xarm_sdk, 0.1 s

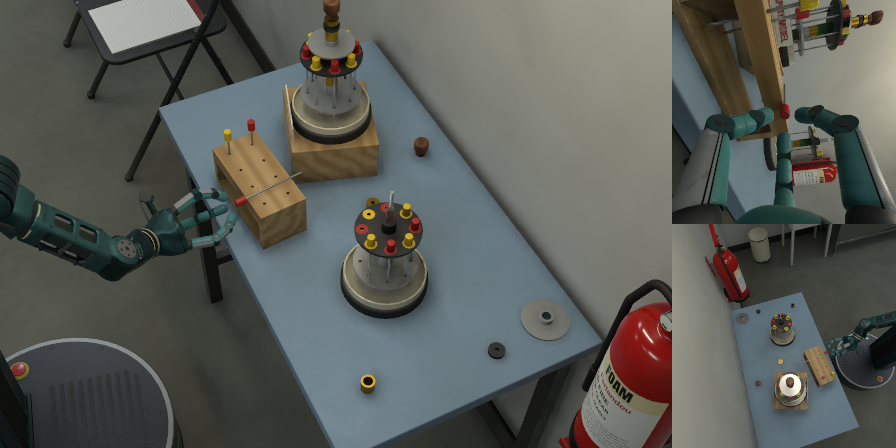R 449 77 101, 96 29 0, 19 -61 77, 30, tips 0 -23 152, 21 12 152, -20 12 152. Base. Camera 362 -1072 1503, 16 60 -79, 97 -25 1
arm.set_servo_cartesian([448.8, 77.1, 100.9, 90.3, -39.9, 106.7])
arm.set_gripper_position(172)
arm.move_thumb(0.0, -23.1, 152.4)
arm.move_index(20.5, 11.9, 152.3)
arm.move_middle(-19.9, 11.5, 152.4)
base.move(0.0, 0.0, 0.0)

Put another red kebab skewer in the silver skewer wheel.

arm.set_servo_cartesian([451.6, 77.4, 101.0, 90.3, -40.0, 106.7])
arm.set_gripper_position(175)
arm.move_thumb(0.0, -23.2, 152.3)
arm.move_index(20.3, 12.3, 153.0)
arm.move_middle(-19.7, 11.2, 152.4)
base.move(0.1, 0.0, 0.0)
